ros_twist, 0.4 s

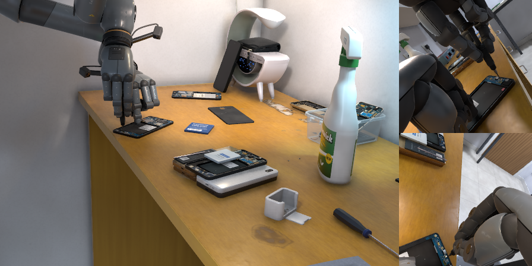R 486 -95 61, 1 0 -100, -50 -87 0, 0, tips 20 40 122, 24 51 123, 6 56 125, -14 43 56. L 548 -53 16, 0 -47 -88, 1 88 -47, 0, tips 23 -44 81, 23 -39 120, 6 -44 75, -13 -40 67. Base. Camera 20 -1060 377, 54 78 -32, 83 -56 4

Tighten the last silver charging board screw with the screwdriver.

right_twist: {linear: {x: 0.000, y: 0.000, z: 0.000}, angular: {x: 0.00, y: 0.00, z: 0.00}}
right_gripper: {position: 0.000}
right_thumb: {thumb_x: 0.000, thumb_y: 0.000, thumb_z: 0.000}
right_index: {index_x: 0.000, index_y: 0.000, index_z: 0.000}
right_middle: {middle_x: 0.000, middle_y: 0.000, middle_z: 0.000}
right_ring: {ring_x: 0.000, ring_y: 0.000, ring_z: 0.000}
left_twist: {linear: {x: 0.001, y: -0.001, z: -0.002}, angular: {x: 0.00, y: 0.00, z: 0.00}}
left_gripper: {position: 0.000}
left_thumb: {thumb_x: 0.000, thumb_y: 0.000, thumb_z: 0.000}
left_index: {index_x: 0.000, index_y: 0.000, index_z: 0.000}
left_middle: {middle_x: 0.000, middle_y: 0.000, middle_z: 0.000}
left_ring: {ring_x: 0.000, ring_y: 0.000, ring_z: 0.000}
cmd_vel: {linear: {x: 0.000, y: 0.000}, angular: {z: 0.000}}
